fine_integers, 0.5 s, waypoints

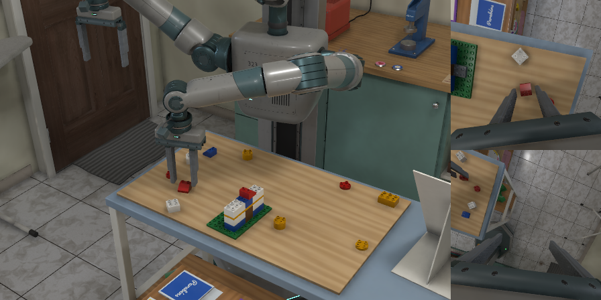R 420 -432 270, 0 0 -100, 0 -100 0, 128. L 631 -69 44, 0 0 -100, 12 -99 0, 50. Base. Camera 1887 648 1009, -78 -36 -52, -41 91 -3
42021,-43216,27013,-31394,-3,25,12800,63122,-6873,4402,-31351,-1896,30,5034,0,0,0

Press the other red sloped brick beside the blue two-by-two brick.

42050,-43227,26989,-31394,-3,49,12800,63190,-6883,2711,-31359,-1918,34,5034,4,-4,-2
